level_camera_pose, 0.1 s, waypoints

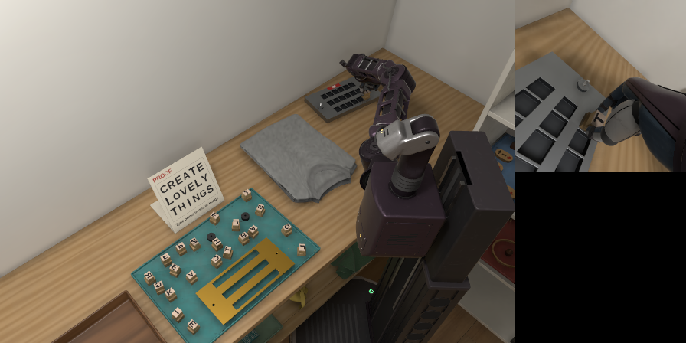R 440 1199 1432, 0 100 0, 86 0 52, 11, tips 12 23 105, 12 55 105, 5 38 54, -8 35 48, -18 35 43. Base. Camera 1246, 0 76 65, 100 -1 0
R610800608500600500586500552011t500500500i500500500m500500500r500500500l500500500 B500500500

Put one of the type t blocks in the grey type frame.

R610801608500600499585500552000t500507498i501492498m500500501r500499501l501499501
